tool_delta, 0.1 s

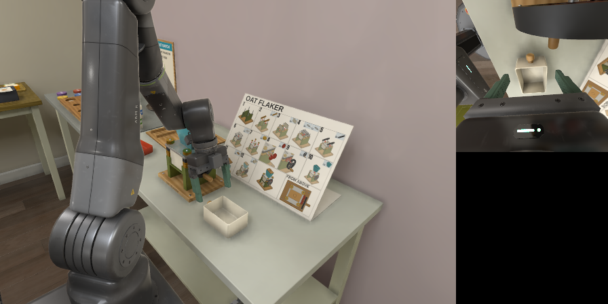R -30 484 677, 18 97 -19, 73 0 68, 97. Base. Camera 1431, 1 47 88, 100 -2 0

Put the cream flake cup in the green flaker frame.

R499500507500501500500
